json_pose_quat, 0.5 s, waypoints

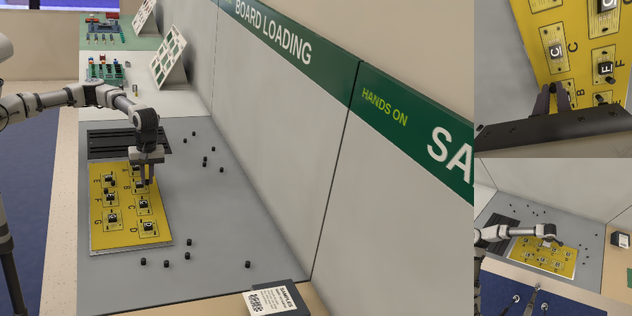R 465 -462 925, 1 0 -100, -72 69 -1, 14. Base. Camera -517 -1285 1729, 78 39 -48, 49 -87 9
{"arm": {"position": [0.465, -0.462, 0.925], "rotation": [0.002, -0.394, 0.919, -0.003], "gripper": 0.014}, "base": [0.000, 0.000, 0.000]}

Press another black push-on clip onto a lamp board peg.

{"arm": {"position": [0.366, -0.408, 0.920], "rotation": [0.000, -0.393, 0.920, 0.000], "gripper": 0.000}}
